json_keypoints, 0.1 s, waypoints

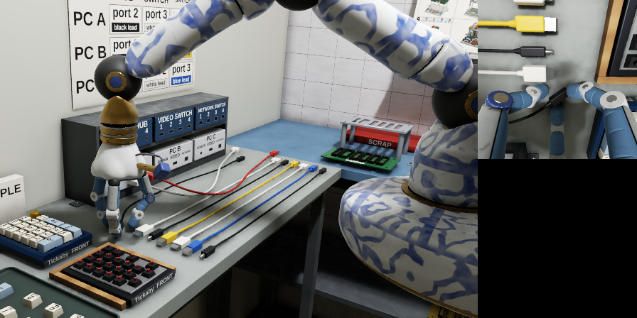R 533 317 20, 0 1 -100, 44 90 1, 28, tips 0 -22 146, 19 11 146, -19 11 147. Base. Camera -35 862 383, 50 -82 -29, -84 -54 6
{"arm": {"points": [533.0, 316.2, 139.8, 521.9, 296.0, 19.6, 543.1, 339.0, 20.0], "thumb": [0.0, -21.8, 146.1], "index": [19.1, 11.1, 145.8], "middle": [-19.1, 10.8, 146.5]}, "base": [0.0, 0.0, 0.000]}

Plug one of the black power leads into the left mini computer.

{"arm": {"points": [534.0, 314.9, 131.8, 522.8, 294.0, 11.6, 544.4, 337.6, 11.9], "thumb": [0.0, -22.7, 147.1], "index": [19.2, 11.4, 146.8], "middle": [-19.0, 10.4, 146.7]}, "base": [0.2, -0.3, 0.000]}
